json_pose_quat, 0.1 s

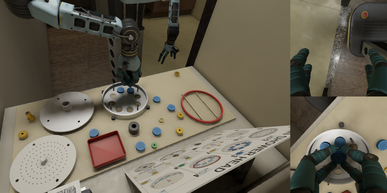R 299 -238 885, 0 0 -100, 80 60 0, 6, tips 19 -11 131, 19 12 130, -19 12 130, -19 -11 130. L 0 310 640, 0 0 -100, 0 -100 0, 112, tips 19 66 131, 19 -66 131, -19 -66 131, -19 66 131. Base. Camera 743 -527 1358, -52 45 -73, 59 80 8
{"right": {"position": [0.299, -0.238, 0.885], "rotation": [0.000, -0.449, -0.894, -0.003], "gripper": 0.006, "thumb": [0.019, -0.011, 0.131], "index": [0.019, 0.012, 0.130], "middle": [-0.019, 0.012, 0.130], "ring": [-0.019, -0.011, 0.130]}, "left": {"position": [0.000, 0.310, 0.640], "rotation": [0.000, 1.000, 0.000, -0.001], "gripper": 0.112, "thumb": [0.019, 0.066, 0.131], "index": [0.019, -0.066, 0.131], "middle": [-0.019, -0.066, 0.131], "ring": [-0.019, 0.066, 0.131]}, "base": [0.000, 0.000, 0.000]}

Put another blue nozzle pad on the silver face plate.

{"right": {"position": [0.282, -0.295, 0.885], "rotation": [0.001, -0.449, -0.893, 0.002], "gripper": 0.000, "thumb": [0.018, -0.008, 0.129], "index": [0.020, 0.006, 0.128], "middle": [-0.018, 0.007, 0.128], "ring": [-0.018, -0.006, 0.129]}, "left": {"position": [-0.001, 0.310, 0.640]}}
